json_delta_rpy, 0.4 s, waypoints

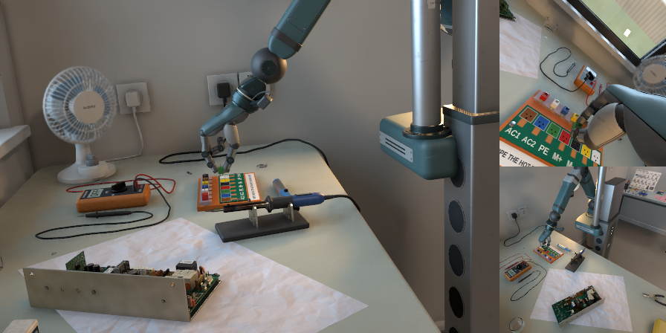R 133 553 61, -3 3 -100, 21 98 3, 1, tips 15 36 123, 16 58 124, 6 45 62. Base. Camera -1140 653 417, 95 -12 -27, -15 -98 -9

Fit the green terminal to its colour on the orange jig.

{"arm": {"position": {"x": -24.0, "y": -7.4, "z": -21.4}, "rotation": {"roll": 0.1, "pitch": 0.8, "yaw": 1.2}, "grip": 0.00, "thumb": {"thumb_x": 1.4, "thumb_y": 13.8, "thumb_z": -4.6}, "index": {"index_x": 1.8, "index_y": -11.5, "index_z": -4.4}, "middle": {"middle_x": 0.0, "middle_y": 0.0, "middle_z": -0.1}}}
